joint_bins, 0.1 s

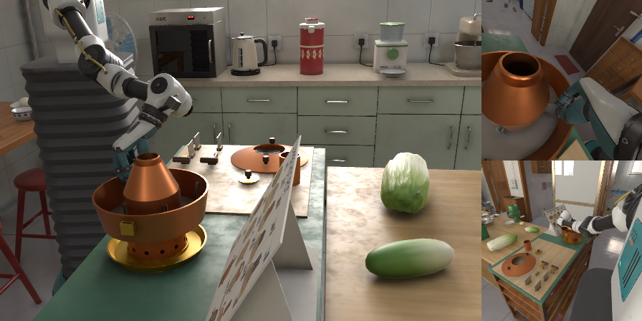R joints 34 44 37 -4 -92 125, 307 -739 137, 6 -21 -98, -89 -45 4, 0, tips 15 40 125, 24 52 126, 6 55 125, -10 43 56, -22 42 50. Torso joints 444. Base. Camera 569 -1760 567, -1 93 -36, 100 0 -4

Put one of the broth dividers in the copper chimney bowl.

129 127 126 127 130 128 0 128 128 128 128 128 128 128 128 128 128 128 128 128 128 128 128 128 128 128
